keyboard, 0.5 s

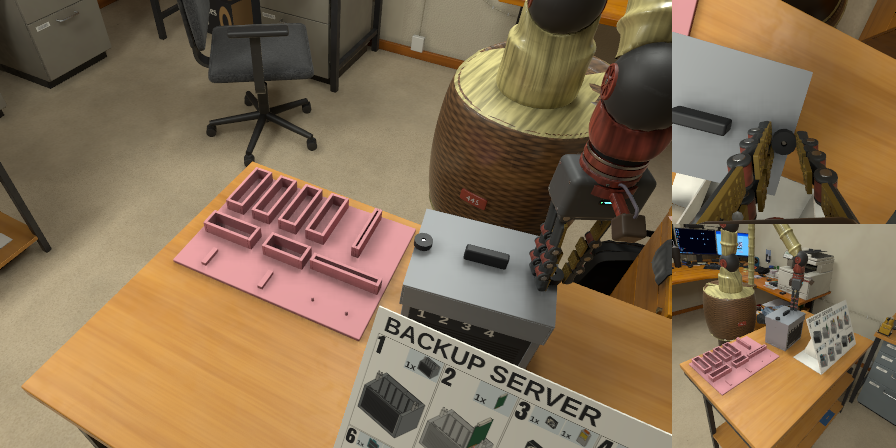R 307 530 426, 0 100 0, 100 0 -2, 26. Camera 737, 1 72 69, 100 -2 0

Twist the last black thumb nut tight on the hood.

> z9
